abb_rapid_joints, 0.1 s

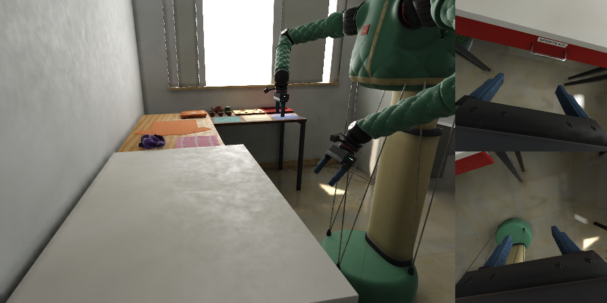R joints 84 74 -124 136 57 -65 70, 431 -349 984, 0 -1 -100, 0 -100 1, 80. L joints 54 65 -115 129 -7 -63 104, 474 300 863, 60 -1 -80, -1 -100 0, 106. Torso joints 917. Base. Camera 969 1187 1285, -14 -94 -32, -99 15 -2
T_ROB_R: MoveAbsJ [83.8,74.0,-124.5,136.2,56.9,-64.9,70.4], vmax, fine, tool0;
T_ROB_R: g_MoveTo 80.4;
T_ROB_L: MoveAbsJ [53.8,64.8,-115.0,128.9,-7.3,-63.0,103.6], vmax, fine, tool0;
T_ROB_L: g_MoveTo 106.2;
Set_torso [916.7];
Set_base [0.0,0.0,0.0];

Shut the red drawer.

T_ROB_R: MoveAbsJ [83.8,74.0,-124.5,136.1,56.9,-64.9,70.4], vmax, fine, tool0;
T_ROB_L: MoveAbsJ [56.1,67.4,-115.3,130.9,-1.6,-61.5,100.1], vmax, fine, tool0;
T_ROB_L: g_MoveTo 110.0;
